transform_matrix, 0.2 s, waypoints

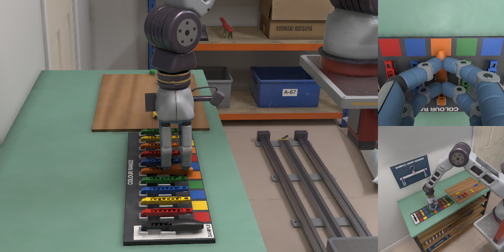R 732 358 40, -3 0 -100, -2 100 1, 0, tips 19 -5 147, 18 9 147, -18 6 146, -18 -5 146. Base. Camera 797 1325 511, -8 -92 -38, -100 8 2
matrix: -0.999 -0.016 -0.030 0.732 -0.016 1.000 0.005 0.358 0.030 0.005 -1.000 0.040; gripper: 0.000; thumb: 0.019 -0.005 0.147; index: 0.018 0.009 0.147; middle: -0.018 0.006 0.146; ring: -0.018 -0.005 0.146
base: 0.000 0.000 0.000

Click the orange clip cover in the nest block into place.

matrix: -0.999 -0.014 -0.039 0.731 -0.014 1.000 0.001 0.358 0.039 0.002 -0.999 0.039; thumb: 0.019 0.002 0.144; index: 0.018 -0.001 0.143; middle: -0.018 -0.004 0.143; ring: -0.018 0.004 0.143
